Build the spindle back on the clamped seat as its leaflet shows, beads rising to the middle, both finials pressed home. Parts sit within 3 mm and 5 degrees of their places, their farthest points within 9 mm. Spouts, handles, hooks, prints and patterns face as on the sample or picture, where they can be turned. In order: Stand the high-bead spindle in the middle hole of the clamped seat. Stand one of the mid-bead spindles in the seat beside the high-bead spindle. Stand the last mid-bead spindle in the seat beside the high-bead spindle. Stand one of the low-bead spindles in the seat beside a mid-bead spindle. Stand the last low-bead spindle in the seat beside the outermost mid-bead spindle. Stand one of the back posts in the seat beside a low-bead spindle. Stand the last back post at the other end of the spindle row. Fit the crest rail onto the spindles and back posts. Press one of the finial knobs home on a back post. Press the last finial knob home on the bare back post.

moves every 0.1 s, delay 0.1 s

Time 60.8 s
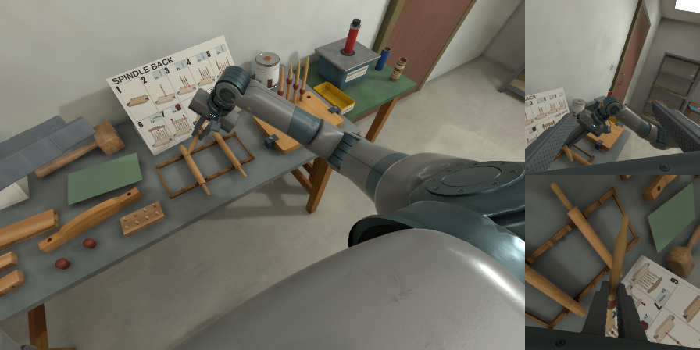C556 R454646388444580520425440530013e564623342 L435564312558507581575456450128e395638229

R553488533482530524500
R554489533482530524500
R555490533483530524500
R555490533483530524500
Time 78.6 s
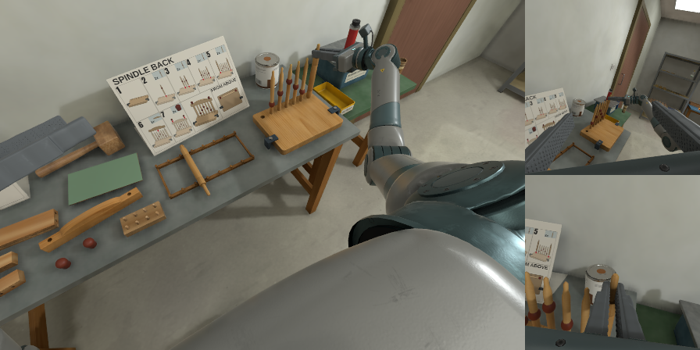C556 R551622466436529571574499567009e581624337 L434564313558507581575456450128e395639230

R500529498
R498522500
R497515501
R497509502
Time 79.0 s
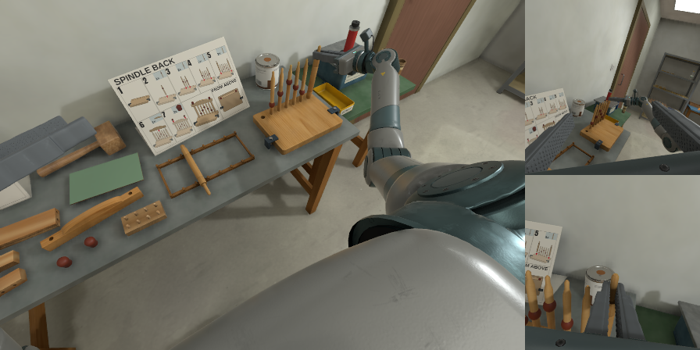C555 R552623467436527572575499567009e582625338 L434564313558507581575456450128e395639231

R497505501
R498504500
hold
hold
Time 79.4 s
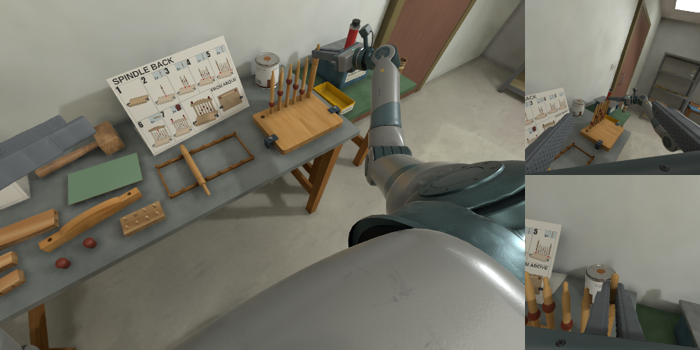C556 R550622466436530571574500567009e582624337 L434564313558507581575456450128e394639229

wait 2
R500506497
R500510497
R501518496
R502527495
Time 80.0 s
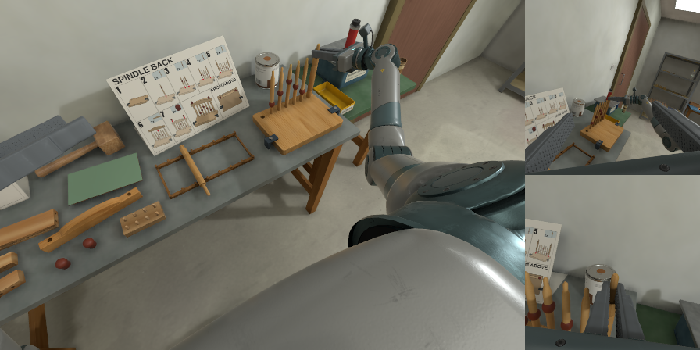C556 R551622466436530571574500567009e582624337 L434564312558507581575456450128e394639229

R502529496
R500528498
R498521501e497501502
R497514501e497499503
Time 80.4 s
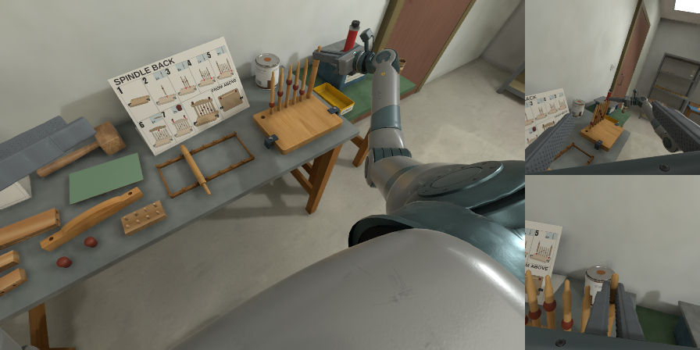C555 R552623467436527572575499567009e582625338 L434564313558507581575456450128e395639231

R497508502e498498504
R497504501
R498503500
hold
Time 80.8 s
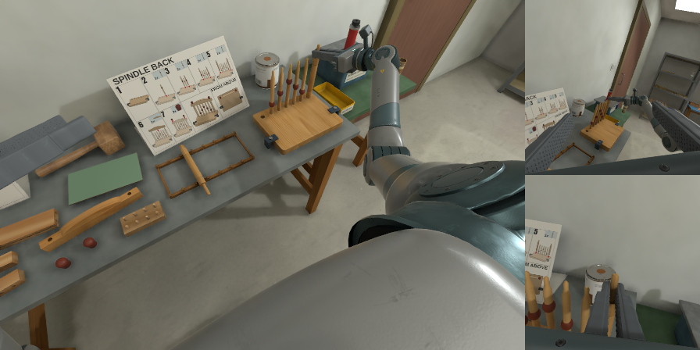C556 R550622466436530571574500567009e581624337 L434564313558507581575456450128e394638229

hold
hold
hold
R500500498499500499500
R500498498500500500510
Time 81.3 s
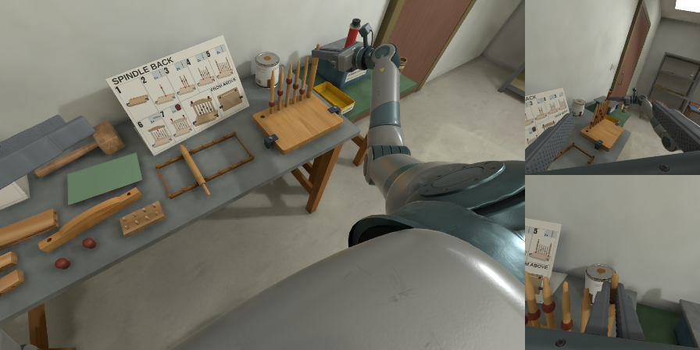C556 R550622466436530571574500567009e581624337 L434564312558507581575456450128e394638229

R500498498500500500508
hold
hold
R500498498
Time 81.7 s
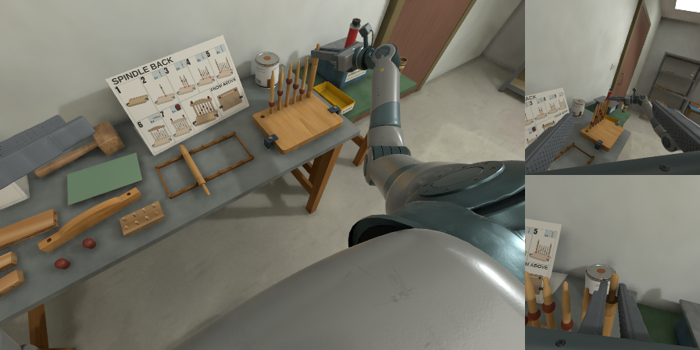C556 R550622465436530571574500567017e581624336 L434564312558507581575456450128e394638229

R504495493
R509492486
R514486474502497498500
R514481463504493495500
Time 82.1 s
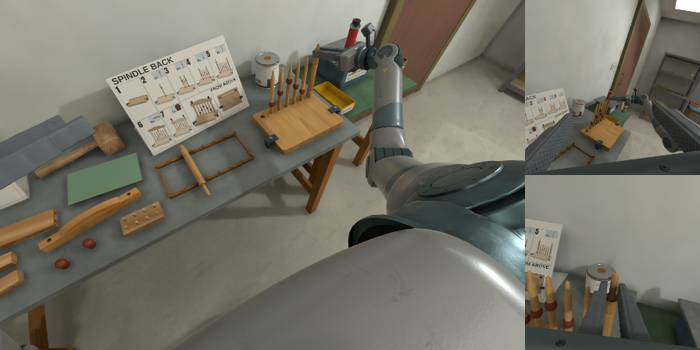C556 R553621462436530571574499567017e584625334 L434564312558507581575456450128e394638229

R499481456509486488500
R479484455513479483500
R460489457516474479500e511497496
R451493460517471477500e506494502
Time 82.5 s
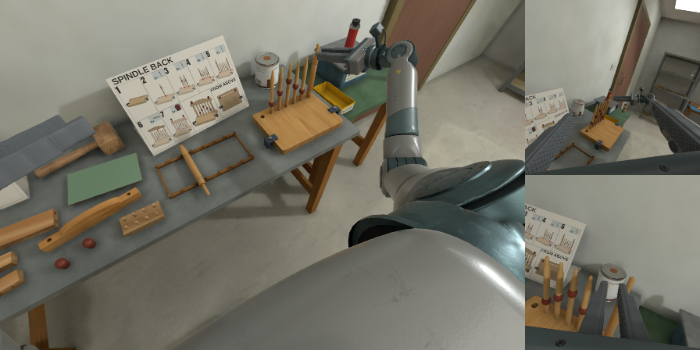C556 R549615449429534562558480579017e591626329 L434564312558507581575456450128e394638229

R447496459518470476500e504493505
R446498456518470476506e504493506
R446500453518470477500
R446501450518470477500
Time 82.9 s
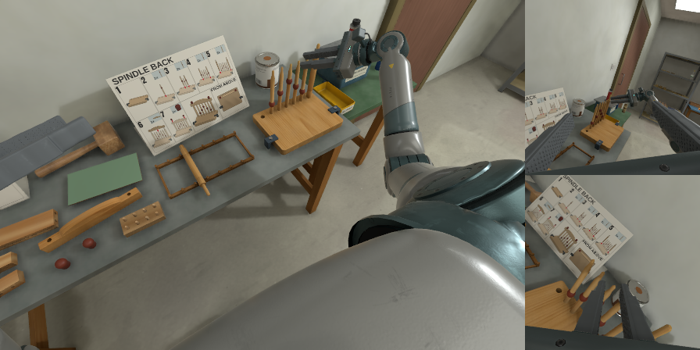C556 R530615433421545542516449584023e593624330 L434564312558507581575456450128e394639229

R447503448517471477500
R448504446517471477500
R449506446516472478500e498493509
R450507445516472478500e494493511
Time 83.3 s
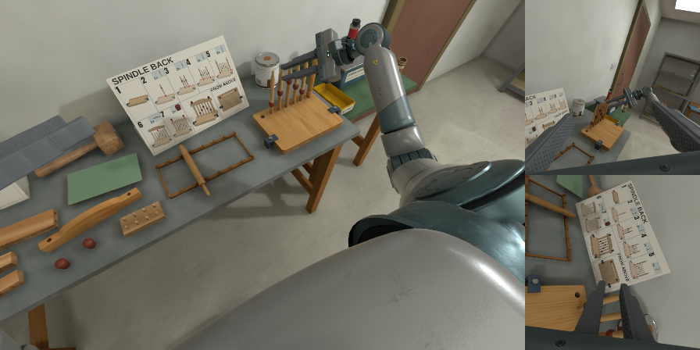C556 R515617419423557529480436574023e594622332 L434564312558507581575456450128e394638229

R451509445516473479500e490494512
R452510445516473479500e488493514
R453514446516474479500e485494514
R455517447516474479500e481495515
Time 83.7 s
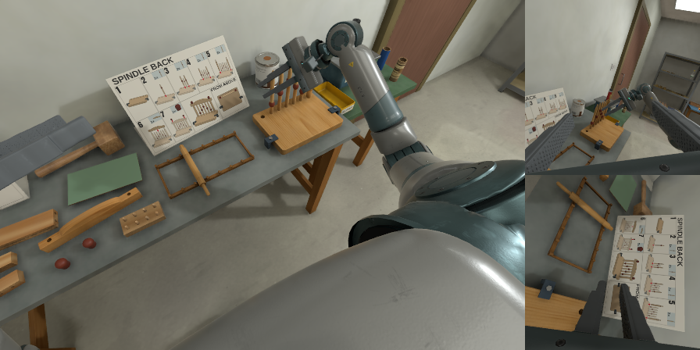C556 R499620401432571519444434550023e591620336 L434564312558507581575456450128e394638229

R456522448515474479500
R458526449515474480500
R459530450515475480500
R460532451515475480500
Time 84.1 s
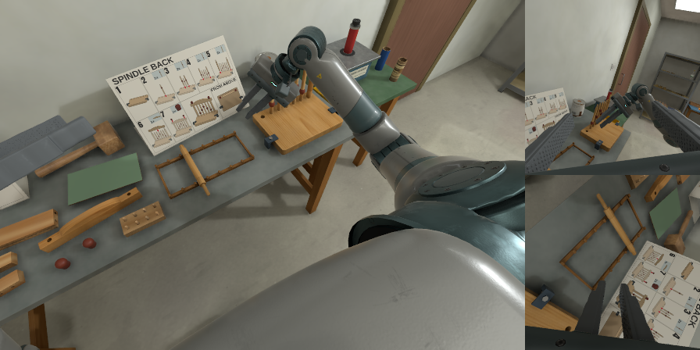C556 R485629385446583515419444519023e583619340 L434564312558507581575456450128e394638229

R461535452514476480500
R462536454514476481500
R464538455514476481500
R465539456514476481500e459500509
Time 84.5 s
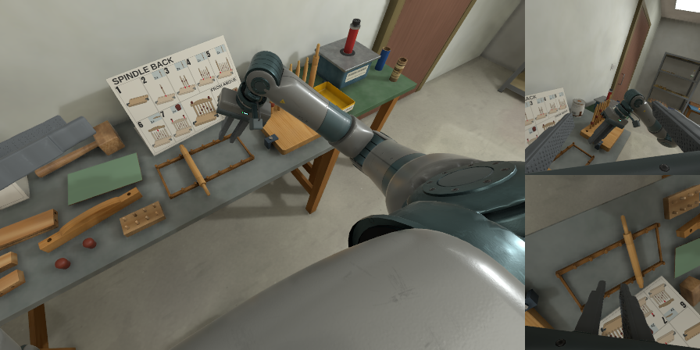C556 R472641370462591516408463487023e571621343 L435564312558507581575456450128e394638229

R466541457514477481500e460492514
R467541460513478482500e460487516
R472538465512481485500e462485516
R477532470510484487500e465488512
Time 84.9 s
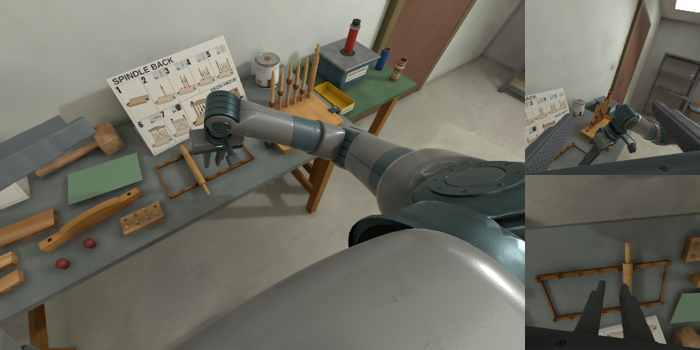C556 R460656356477594524410489458023e557618347 L435564312558507581575456450128e395638229

R482525477508487490500e470488510
R486520481505490492500e475488509
R492513488503493495500e484490507
R496506493
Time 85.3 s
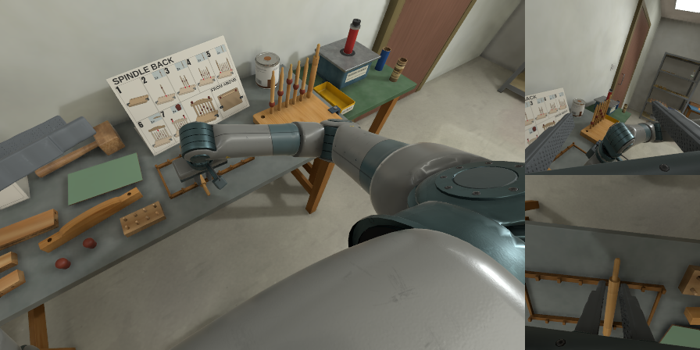C556 R456663350483595528415500448023e549614351 L435564312558507581575456450128e395639229

hold
hold
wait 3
R502500500
hold
